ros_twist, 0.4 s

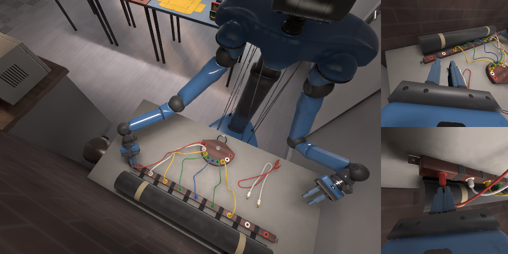R 711 -481 77, 58 41 -70, -58 81 0, 5. L 514 369 241, 74 -51 -43, -57 -82 -1, 22. Base. Camera 774 -72 1080, -38 -20 -90, -44 90 -1

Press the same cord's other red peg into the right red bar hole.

right_twist: {linear: {x: -0.001, y: -0.001, z: -0.011}, angular: {x: 0.00, y: 0.00, z: 0.00}}
right_gripper: {position: 0.000}
left_twist: {linear: {x: 0.000, y: 0.000, z: 0.000}, angular: {x: 0.00, y: 0.00, z: 0.00}}
left_gripper: {position: 0.022}
cmd_vel: {linear: {x: 0.000, y: 0.000}, angular: {z: 0.000}}
